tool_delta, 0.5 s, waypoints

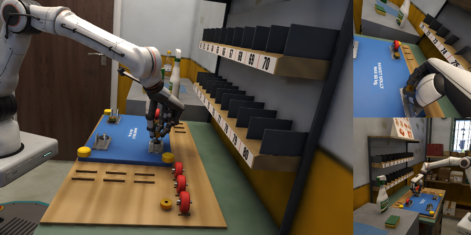R -32 345 856, -7 100 2, 64 3 77, 19, tips 21 46 176, 34 85 178, 9 86 178, -15 61 80, -31 60 72. Base. Camera 423, 4 31 95, 99 -12 0

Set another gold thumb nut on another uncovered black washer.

R499501508499499500485t502521493i498489496m499490496r500500500l501500500 B500500500
